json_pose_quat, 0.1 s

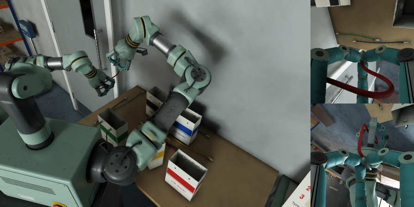R 509 -30 1309, 11 56 -82, -99 0 -14, 9, tips 0 -12 131, 13 9 133, -10 2 130. L 514 26 1144, 40 -27 -88, -91 1 -42, 7, tips 0 12 132, 10 -5 131, -10 -5 131. Base. Camera -229 -338 1801, 73 11 -68, 20 -98 6
{"right": {"position": [0.509, -0.030, 1.309], "rotation": [0.251, -0.689, 0.661, 0.158], "gripper": 0.009, "thumb": [0.000, -0.012, 0.131], "index": [0.013, 0.009, 0.133], "middle": [-0.010, 0.002, 0.130]}, "left": {"position": [0.514, 0.026, 1.144], "rotation": [0.057, -0.662, 0.708, -0.241], "gripper": 0.007, "thumb": [0.000, 0.012, 0.132], "index": [0.010, -0.005, 0.131], "middle": [-0.010, -0.005, 0.131]}, "base": [0.000, 0.000, 0.000]}

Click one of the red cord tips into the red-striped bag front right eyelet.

{"right": {"position": [0.518, -0.070, 1.252], "rotation": [0.254, -0.698, 0.655, 0.139], "gripper": 0.000, "thumb": [0.000, -0.008, 0.130], "index": [0.005, 0.003, 0.128], "middle": [-0.004, 0.003, 0.128]}, "left": {"position": [0.515, 0.038, 1.188], "rotation": [-0.082, -0.761, 0.584, -0.269], "gripper": 0.005, "thumb": [0.000, -0.005, 0.119], "index": [-0.012, 0.007, 0.112], "middle": [0.012, 0.007, 0.111]}}
